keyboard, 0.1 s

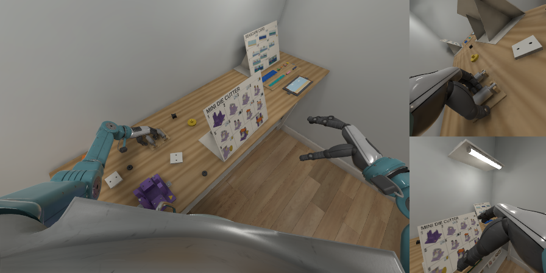R 294 342 234, -58 64 50, 35 -35 87, 96, tips 15 -12 123, 21 106 124, 4 106 125. L -298 667 443, 9 99 9, -74 13 -66, 41, tips 15 -19 124, 24 -75 125, 6 -75 125. Base. Camera 1552, 0 82 58, 100 0 0

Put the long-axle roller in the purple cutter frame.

L> x5 thumb 0 -5 0 index 0 4 0 middle 0 4 0
